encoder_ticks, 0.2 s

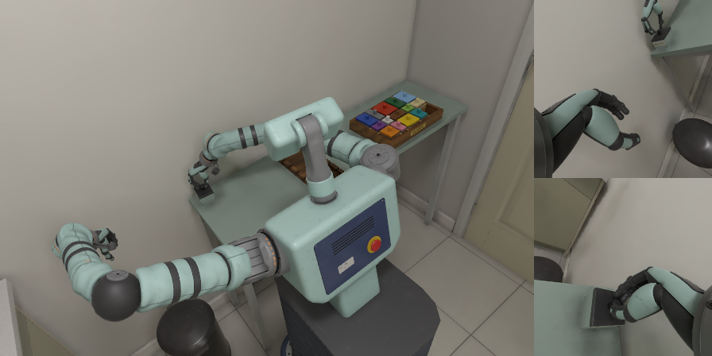R joints 106 18 -75 63 95 -63 39, 599 155 75, 0 0 -100, 65 76 0, 13, tips 13 27 104, 20 52 106, 6 53 105. L joints 51 124 -54 98 158 -52 -30, 458 512 142, 0 0 -100, -92 39 0, 35, tips 13 -15 104, 20 -63 105, 5 -64 105. Torso joints 153. Base. Camera -398 410 978, 65 -35 -68, -57 -81 -13
3249,2249,1197,2767,3134,1329,2491,13,13,27,104,20,52,106,6,53,105,2630,3460,1435,3164,3845,1460,1712,35,13,-15,104,20,-63,105,5,-64,105,153,0,0,2048

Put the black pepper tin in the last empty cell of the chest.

3242,2246,1194,2767,3125,1337,2491,7,14,32,102,19,50,105,6,51,104,2630,3460,1435,3164,3845,1460,1712,36,13,-15,105,20,-63,105,5,-64,105,153,0,0,2048
